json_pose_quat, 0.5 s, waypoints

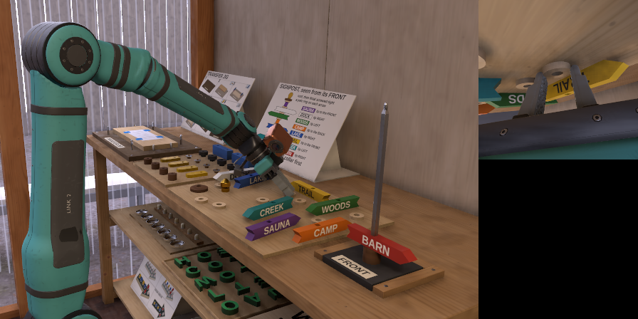R 705 -32 846, 45 -49 -74, 73 68 0, 32. Camera -241 -982 1288, 61 75 -26, 78 -62 1
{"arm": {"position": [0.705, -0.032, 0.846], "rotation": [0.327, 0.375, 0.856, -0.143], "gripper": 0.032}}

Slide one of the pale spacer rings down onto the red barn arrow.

{"arm": {"position": [0.698, -0.052, 0.905], "gripper": 0.000}}
